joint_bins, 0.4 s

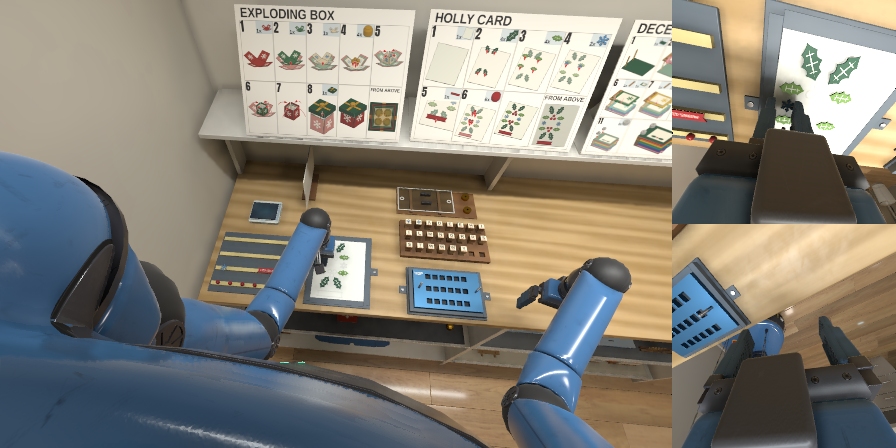R joints 19 18 79 0 -97 -19, 521 -367 117, 0 0 -100, 0 -100 0, 94. L joints 3 6 79 0 -85 14, 466 239 24, 0 0 -100, 30 -95 0, 25. Torso joints 814. Base. Head 23 58. Camera 94 26 919, 49 21 -85, 39 -92 0

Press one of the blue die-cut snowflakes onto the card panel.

128 129 127 128 128 128 255 132 129 122 128 134 124 68 128 128 128 128 128 128
